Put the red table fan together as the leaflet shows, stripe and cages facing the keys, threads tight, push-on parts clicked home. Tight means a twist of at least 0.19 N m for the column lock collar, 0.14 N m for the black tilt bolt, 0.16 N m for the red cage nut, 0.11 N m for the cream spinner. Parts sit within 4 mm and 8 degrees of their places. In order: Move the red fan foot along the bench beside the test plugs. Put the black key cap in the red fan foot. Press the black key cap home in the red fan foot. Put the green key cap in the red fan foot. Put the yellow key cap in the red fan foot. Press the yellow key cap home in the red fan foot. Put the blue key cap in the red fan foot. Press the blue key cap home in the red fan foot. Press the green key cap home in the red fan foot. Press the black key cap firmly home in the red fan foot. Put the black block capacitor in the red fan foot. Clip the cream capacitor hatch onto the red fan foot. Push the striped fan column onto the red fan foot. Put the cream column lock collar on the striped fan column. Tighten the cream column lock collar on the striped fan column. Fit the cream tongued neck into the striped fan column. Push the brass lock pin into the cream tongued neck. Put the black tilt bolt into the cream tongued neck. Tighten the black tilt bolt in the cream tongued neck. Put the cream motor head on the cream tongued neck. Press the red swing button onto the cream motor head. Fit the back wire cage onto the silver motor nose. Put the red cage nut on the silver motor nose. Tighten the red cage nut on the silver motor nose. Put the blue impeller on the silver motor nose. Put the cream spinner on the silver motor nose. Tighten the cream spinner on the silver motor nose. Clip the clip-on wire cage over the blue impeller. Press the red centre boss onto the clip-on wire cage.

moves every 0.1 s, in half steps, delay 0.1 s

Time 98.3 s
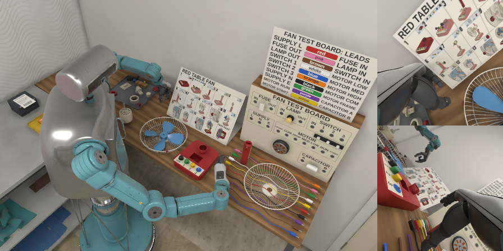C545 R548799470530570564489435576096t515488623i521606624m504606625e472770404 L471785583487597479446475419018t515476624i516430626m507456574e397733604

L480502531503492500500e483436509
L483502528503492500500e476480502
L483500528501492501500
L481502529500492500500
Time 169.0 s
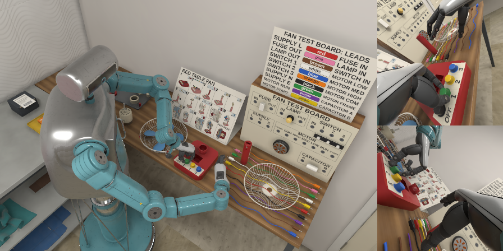C545 R548799469530570564489435576096t515488623i521606624m504606625e472770404 L506809491500600500403500475009t515471625i516437627m506456574e468742555

Lt501486495i502514494m500500497
Lt501485495i502515494m500500497
Li502514495m500500497
Lm500500497
Lm500500497
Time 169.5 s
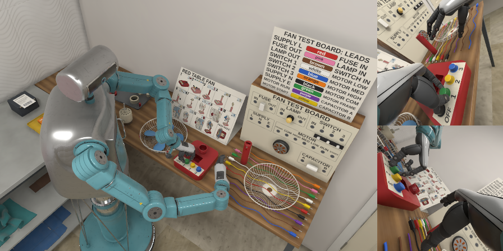C545 R548799469530570564489435576096t515488623i521606624m504606625e472770404 L505809491500600500403500475007t516469624i515438625m507456569e468742555

Lm500500497
hold
Lm500500497
hold
Lm500500497
hold
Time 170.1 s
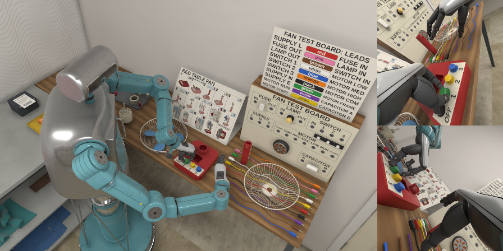C545 R548799469530570564489435576096t515488623i521606624m504606625e472770404 L505809491500600500403500475007t516469624i515438625m507456564e468742555

hold
L499494501m500499499
L499490501
L500490500
hold
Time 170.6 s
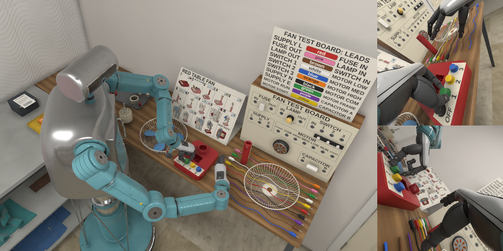C545 R548799469530570564489435576096t515488623i521606624m504606625e472770404 L505807492500600500403500475007t516469624i515438625m507455563e468742556

hold
L500500500
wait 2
L500496500t502480493i504521492
L500492500t502476491i504525490
